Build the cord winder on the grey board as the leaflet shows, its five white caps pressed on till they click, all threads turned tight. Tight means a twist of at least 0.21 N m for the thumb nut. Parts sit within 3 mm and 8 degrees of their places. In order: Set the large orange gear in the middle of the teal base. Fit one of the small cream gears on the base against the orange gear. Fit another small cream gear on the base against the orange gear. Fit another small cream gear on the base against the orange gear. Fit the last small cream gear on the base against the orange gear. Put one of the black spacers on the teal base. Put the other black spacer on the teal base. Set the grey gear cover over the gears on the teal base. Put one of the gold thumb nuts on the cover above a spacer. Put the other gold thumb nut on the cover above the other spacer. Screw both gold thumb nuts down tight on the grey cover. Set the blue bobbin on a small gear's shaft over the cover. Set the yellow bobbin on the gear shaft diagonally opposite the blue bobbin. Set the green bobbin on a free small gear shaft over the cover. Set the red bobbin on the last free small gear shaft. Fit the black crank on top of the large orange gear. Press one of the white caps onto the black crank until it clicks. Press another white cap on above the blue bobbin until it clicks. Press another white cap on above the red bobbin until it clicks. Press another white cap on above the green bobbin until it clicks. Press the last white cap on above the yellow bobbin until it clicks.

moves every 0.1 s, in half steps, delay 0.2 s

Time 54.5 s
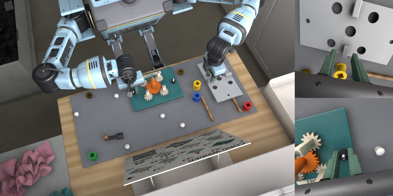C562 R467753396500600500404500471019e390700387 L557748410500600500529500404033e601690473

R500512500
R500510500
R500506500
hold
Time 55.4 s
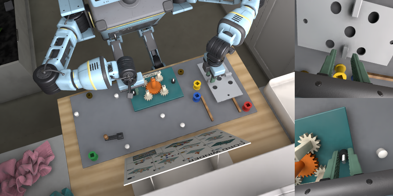C562 R467755396500600500404500471019e390701387 L557752410501600496529496404033e602692474

L501512498
hold
R500502500 L500500500
R500496500 L500494500503500500500
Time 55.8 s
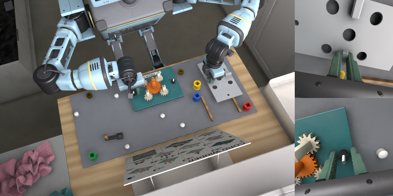C562 R467756396500600500404500471030e390701387 L557755410502600494529493404012e602693475

R500470500 L496464502509500502500
R496440499 L490432503512504504500
R473428499 L465420503509526502500e484458482
R446436501500500500521 L439426503503548500500
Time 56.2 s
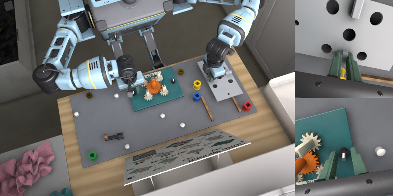C562 R467749396500600500404500471030e390698387 L557748410500600499528499404011e601691474

R422462502 L413438503501560498500
R405492504e408500532 L402452504500560500500
R398510503e398508542 L397460505500560500500
R398516503 L395462507500564500500
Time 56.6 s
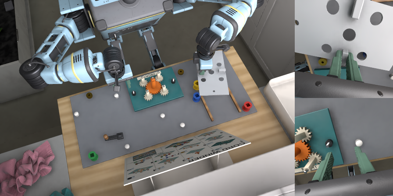C562 R451741397500600500404500471051e374695392 L540735411500600500488500401011e594683465

R401518503 L394464505500566500500
R401520503 L395466504500566500500e439470444
R401526503 L397466505500564500500
R405530504499500502500 L394466505499562502500
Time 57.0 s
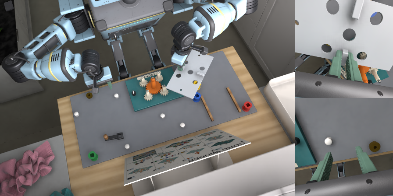C562 R429744398501600500404501471051e352699405 L517727412500600501442501419011e582677452

R429534503 L395476507500564500500
R453534501 L401488506500566500500
R477524500 L423512503500552500500e441504461
R493508499 L450532502499536502500e466512476
